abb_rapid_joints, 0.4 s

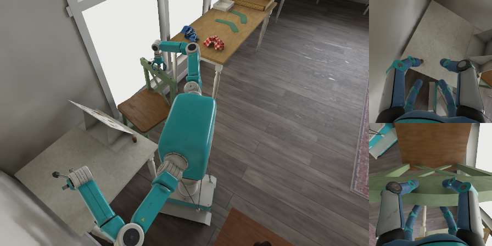R joints 80 102 -87 80 107 -81 71, 396 -639 253, 2 -2 -100, 21 -98 2, 64, tips 0 -39 123, 39 0 123, 0 38 123, -39 0 123. L joints 37 95 -10 116 -86 76 -2, 458 413 375, 55 -13 -82, 63 -58 51, 54, tips 0 34 123, 34 0 123, 0 -34 123, -33 0 123. Torso joints 404. Base. Camera -113 668 1302, 14 -61 -78, -97 -23 1
T_ROB_R: MoveAbsJ [79.8,101.6,-87.0,79.8,106.8,-81.2,71.2], vmax, fine, tool0;
T_ROB_R: g_MoveTo 63.8;
T_ROB_R: Set_thumb [0.0,-39.1,122.7];
T_ROB_R: Set_index [38.9,0.0,122.7];
T_ROB_R: Set_middle [0.0,38.2,122.6];
T_ROB_R: Set_ring [-38.6,0.0,123.0];
T_ROB_L: MoveAbsJ [37.2,95.4,-10.0,115.5,-86.0,75.7,-1.5], vmax, fine, tool0;
T_ROB_L: g_MoveTo 53.9;
T_ROB_L: Set_thumb [0.0,33.7,122.9];
T_ROB_L: Set_index [33.9,0.0,123.0];
T_ROB_L: Set_middle [0.0,-33.6,123.3];
T_ROB_L: Set_ring [-33.4,0.0,123.1];
Set_torso [404.1];
Set_base [0.0,0.0,0.0];

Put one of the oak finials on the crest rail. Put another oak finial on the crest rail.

T_ROB_R: MoveAbsJ [85.9,99.1,-81.1,76.6,106.3,-93.3,60.8], vmax, fine, tool0;
T_ROB_R: g_MoveTo 62.5;
T_ROB_R: Set_thumb [0.0,-38.7,122.7];
T_ROB_R: Set_index [38.1,0.0,122.8];
T_ROB_R: Set_middle [0.0,38.6,122.5];
T_ROB_R: Set_ring [-37.6,0.0,123.0];
T_ROB_L: MoveAbsJ [50.5,81.7,-26.7,108.7,-97.6,90.2,24.4], vmax, fine, tool0;
T_ROB_L: g_MoveTo 55.3;
T_ROB_L: Set_thumb [0.0,34.1,123.0];
T_ROB_L: Set_index [34.5,0.0,123.1];
T_ROB_L: Set_middle [0.0,-34.2,123.5];
T_ROB_L: Set_ring [-34.2,0.0,123.3];
